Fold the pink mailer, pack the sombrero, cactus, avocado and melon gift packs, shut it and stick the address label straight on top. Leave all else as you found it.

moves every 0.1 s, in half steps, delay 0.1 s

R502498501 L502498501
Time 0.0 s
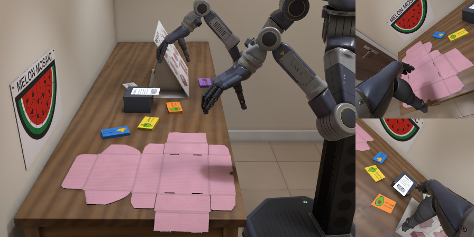C525 R496620654500600500400500491096t515488623i521606624m504606625r487607622l472604602e570628661 L535619528500600500600500509096t515512623i521394624m504394625r487393622l472396602e612620502

B499503500
B498510499
B497519497
B495528495
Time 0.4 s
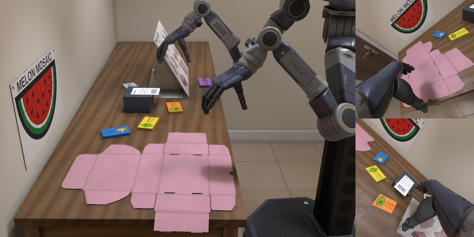C525 R497620651500600500400500491096t515488623i521606624m504606625r487607622l472604602e571627657 L536619525500600500600500509096t515512623i521394624m504394625r487393622l472396602e613620498

B493537495
R504498495 B491545494
B490552493
L502500499 B489557492
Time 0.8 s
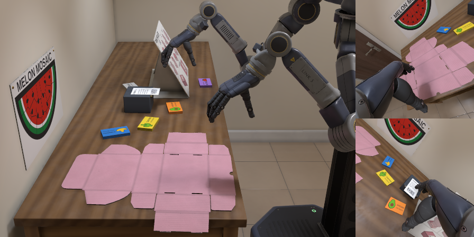C525 R503620634500600500400500493096t515488623i521606624m504606625r487607622l472604602e578628640 L540619507500600500600500507096t515512623i521394624m504394625r487393622l472396602e616620480

B489560491
B488562490
B488564491
B488564491
